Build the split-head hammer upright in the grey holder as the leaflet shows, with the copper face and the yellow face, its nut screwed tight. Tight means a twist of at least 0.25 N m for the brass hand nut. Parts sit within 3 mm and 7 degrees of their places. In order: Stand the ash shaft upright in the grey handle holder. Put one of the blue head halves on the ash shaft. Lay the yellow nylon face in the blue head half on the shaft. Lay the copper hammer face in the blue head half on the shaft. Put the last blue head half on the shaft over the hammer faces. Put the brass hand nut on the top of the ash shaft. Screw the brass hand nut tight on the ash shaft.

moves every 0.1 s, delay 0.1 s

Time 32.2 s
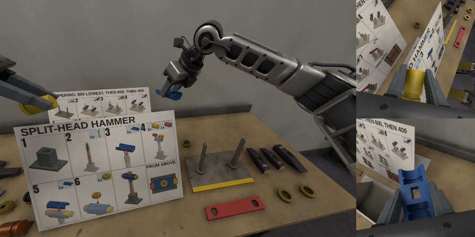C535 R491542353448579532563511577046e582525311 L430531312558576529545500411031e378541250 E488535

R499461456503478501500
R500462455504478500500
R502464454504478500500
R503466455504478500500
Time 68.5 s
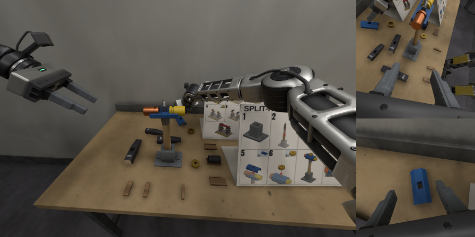C535 R506593401480577560594498534070e563525316 L439541326570570510515500401054e386544264 E488535

R502510509
R502504504500501501500
R501500501
hold
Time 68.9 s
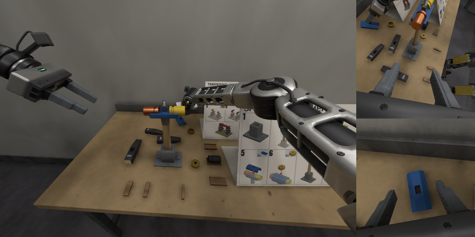C535 R507597404480578560595500531070e559531317 L439541326570570510514500401054e386544264 E488535

hold
R499509503
R498520506
R497526507
R498524507
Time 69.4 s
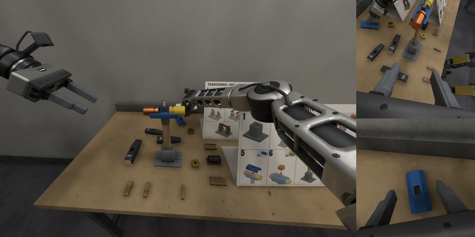C535 R506601405480578560595500531070e557534317 L439541326570570510514500401054e386544264 E488535

R498522505
R499520504
R500513502
hold
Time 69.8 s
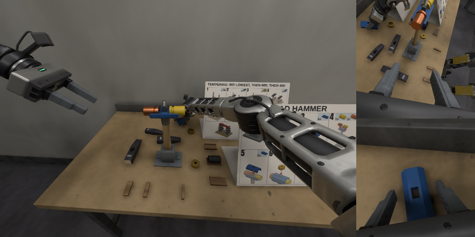C535 R506611408480578560595500531070e551543317 L439541326570570510514500401054e387544264 E488535

hold
R500500500500501499460
R500500500500501500460
R499500500500500500460
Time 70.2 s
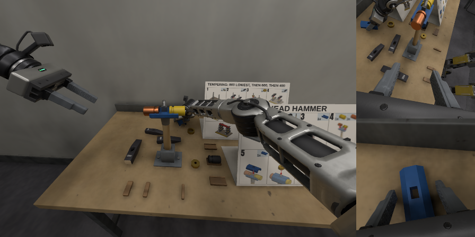C535 R506612408481578560595500530056e550544316 L439541326570570510514500401054e386544264 E488535

R500500500500500500490
R500500500500500500490
R500500500500500500490
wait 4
R498487501
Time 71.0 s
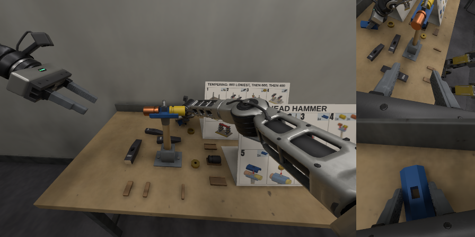C535 R505612408481578560595500530045e550544316 L439541326570570510514500401054e386544264 E488535

R495473500
R493457497499499501500
R492451491497497501500
R492448483494495502500e519463499
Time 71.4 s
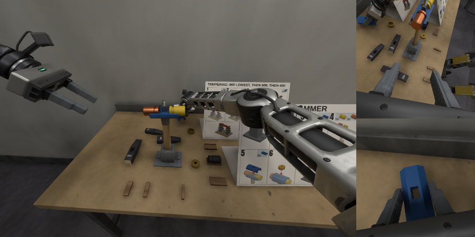C535 R503600407480578559595501531045e552538317 L439541326570570510514500401054e387544264 E488535

R493450474491493504500e523464498
R494452469490492505500
R493452467491491505500
R492453467492489504500
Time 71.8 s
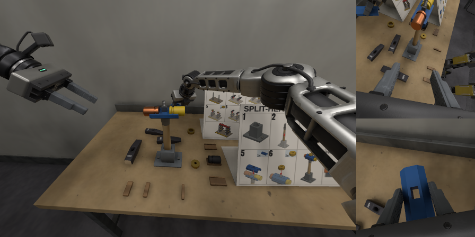C535 R500580396470584546591510540045e561523316 L439541326570570510514500401054e386544264 E488535

R492453467492489504500
R492453466493488505500
R491453466494487505500
R492453466495487505500
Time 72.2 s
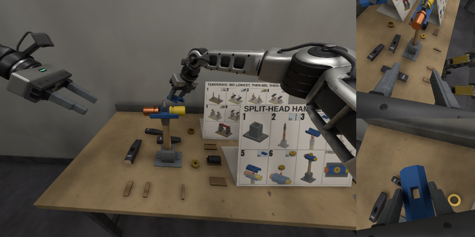C535 R497560382459585532583521553045e570515313 L439541326570570510514500401054e386544264 E488535

R492453465496486505500
R493454464498485505500
R494455462499484505500
R496457460500482505500
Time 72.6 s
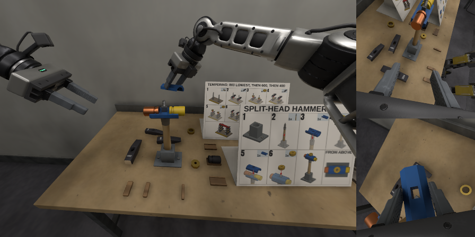C535 R494541367448584518569528567045e575509310 L439541326570570510514500401054e386544264 E488535

R498460457502481505500
R500466453505479505500e520493489
R503474451508478505500e523496488
R506488450511477503500
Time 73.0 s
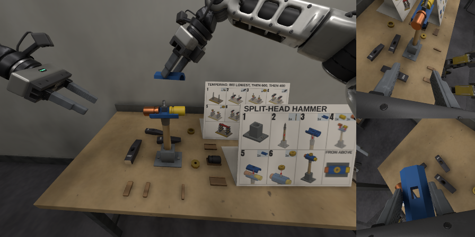C535 R493526348439579506545528585045e582506306 L439541326570570510514500401054e386544264 E488535

R508501451513478502500
R508514455514480500500
R508524461514483499500
R506523471511487499500
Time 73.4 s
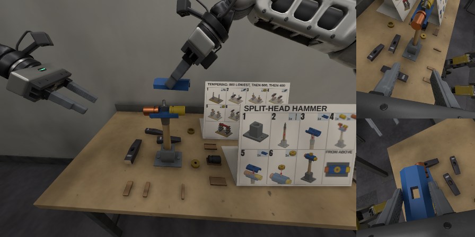C535 R496528329437578503517510598045e593508302 L439541326570570510514500401054e386544264 E488535

R504517482507492500500
R502508491503496500500
hold
hold
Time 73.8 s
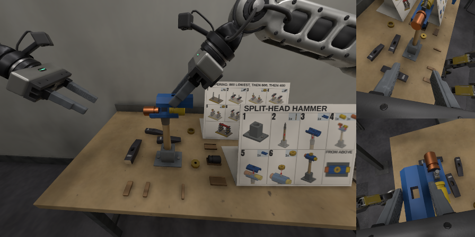C535 R498534322437578504506501600045e599512299 L439541326570570510514500401054e386544264 E488535

hold
R493500509
R487500519
R482501526e480496512 L499500501
R482501527e479496512
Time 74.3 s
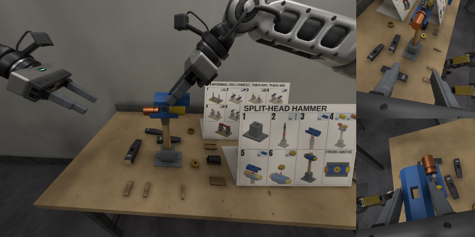C535 R495535325438578503506501600045e595511301 L439541326570570510514500401054e386544264 E488535

R487504520501500501500e485500509
R493507511
R498505505
hold
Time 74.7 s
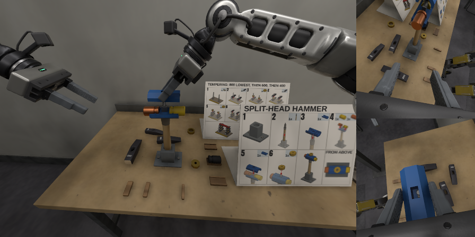C535 R490537334437578503506500600045e589511305 L439541326570570510514500401054e387544264 E488535

hold
hold
R500500499
R500502499
R500504499
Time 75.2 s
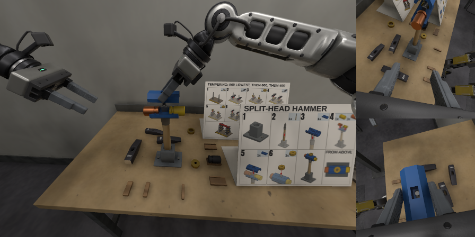C535 R489538334437578504506500600045e589512305 L439541326570570510514500401054e387544264 E488535

R500505500
R500504500
R500504500
R500504500
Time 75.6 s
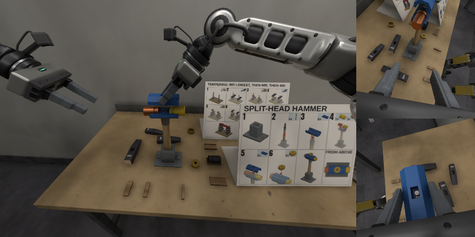C535 R489540334437578504506500600045e589513306 L439541326570570510514500401054e387544264 E488535

R500504500
R500504500
R500505500
R501505500
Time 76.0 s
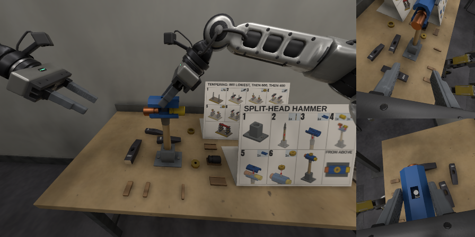C535 R489542334437578504506500600045e589514306 L439541326570570510514500401054e387544264 E488535

R501505499
R500504499
R500504500
R500504500
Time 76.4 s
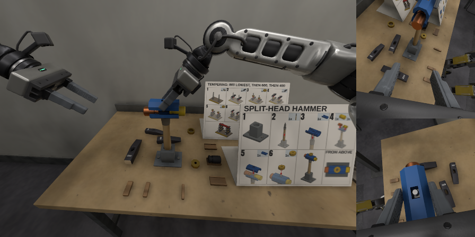C535 R489544334437577504506500600045e590515306 L439541326570570510514500401054e387544264 E488535

R500505500
R500505500
R501505500
R501504499
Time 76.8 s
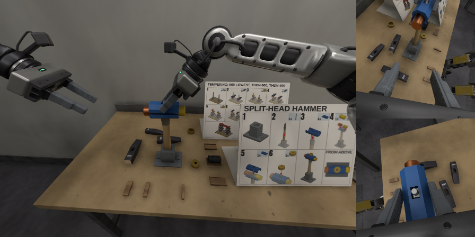C535 R489547334437578504506500600045e590516306 L439541326570570510514500401054e387544264 E488535

R500504499
R500503500
hold
hold
R500499500
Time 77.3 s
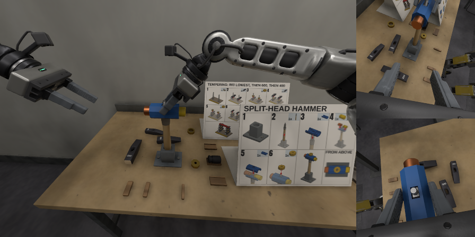C535 R489548334437578504506500600045e590516306 L439541326570570510514500401054e387544264 E488535

hold
hold
hold
R500500500500500500524
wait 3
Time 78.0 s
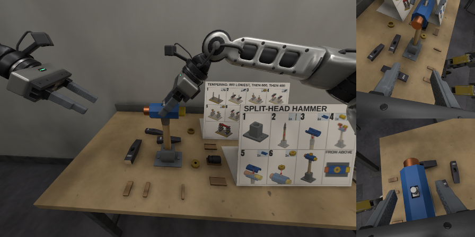C535 R489548334437578504506500600069e590516306 L439541326570570510514500401054e387544264 E488535

R503497499
R510489499
R518478499
R525467499500502499500
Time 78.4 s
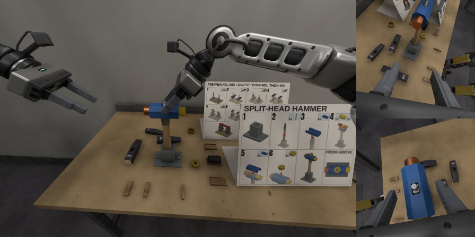C535 R492545334437578504506500600069e592516305 L439541326570570510514500401054e387544264 E488535

R526459497500506499500
R523456495499513499500
R521464493499519499482
R521485493499523498500
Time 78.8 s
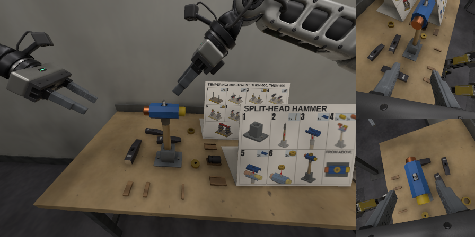C535 R502528332439578512519501598069e597511300 L439541326570570510514500401054e387544264 E488535

R521510493499524498500e518495482
R519533494499521498500e519504484
R516546494499518499500e518511487
R513552495499515499500
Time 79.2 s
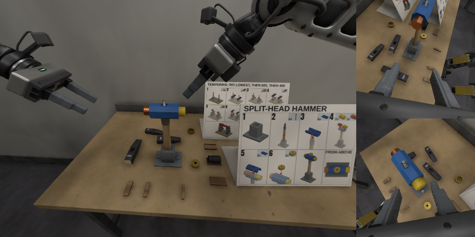C535 R511535330448580529550501587051e605509292 L439541326570570510514500401054e387544264 E488535

R511553496499512499500
R510553497499510499500
R509553497499509499500
R508553497500509499500
